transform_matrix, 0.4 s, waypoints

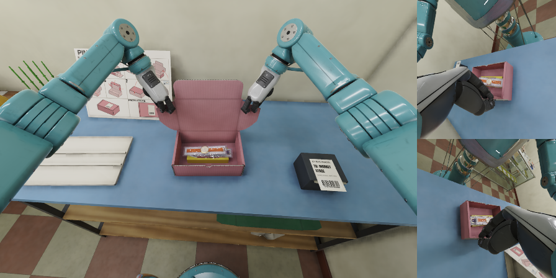R 602 -154 200, 26 0 -97, -65 74 -18, 4, tips 14 35 123, 21 47 123, 4 62 125. L 602 156 199, 26 0 -97, 65 74 17, 5, tips 14 -35 123, 19 -48 123, 4 -62 125. Base. Head 0 50. Camera 155 0 574, 64 0 -76, 0 -100 0
right matrix: -0.713 -0.651 0.261 0.602 -0.675 0.738 -0.003 -0.154 -0.191 -0.178 -0.965 0.200; gripper: 0.004; thumb: 0.014 0.035 0.123; index: 0.021 0.047 0.123; middle: 0.004 0.062 0.125
left matrix: -0.718 0.647 0.256 0.602 0.670 0.743 0.002 0.156 -0.189 0.173 -0.967 0.199; gripper: 0.005; thumb: 0.014 -0.035 0.123; index: 0.019 -0.048 0.123; middle: 0.004 -0.062 0.125
base: 0.000 0.000 0.000
head: 0.000 0.871

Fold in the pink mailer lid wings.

right matrix: -0.724 -0.638 0.261 0.599 -0.661 0.751 0.001 -0.151 -0.197 -0.171 -0.965 0.200; gripper: 0.000; thumb: 0.019 0.062 0.112; index: 0.019 0.029 0.115; middle: 0.005 0.052 0.120
left matrix: -0.730 0.634 0.255 0.599 0.656 0.755 -0.002 0.156 -0.194 0.166 -0.967 0.199; gripper: 0.000; thumb: 0.019 -0.060 0.112; index: 0.020 -0.033 0.115; middle: 0.005 -0.050 0.121
head: 0.002 0.870
